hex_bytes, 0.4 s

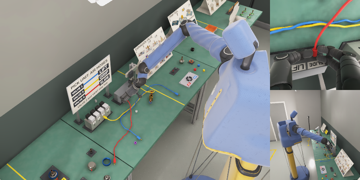R -76 1654 1529, -46 88 11, -63 -23 -75, 11, tips 0 -17 159, 15 16 160, -15 16 161. Camera 1699, 0 71 70, 100 0 0

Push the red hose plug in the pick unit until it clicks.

83A7EE7DB8255E7928E198007E77F38008158008008127F3
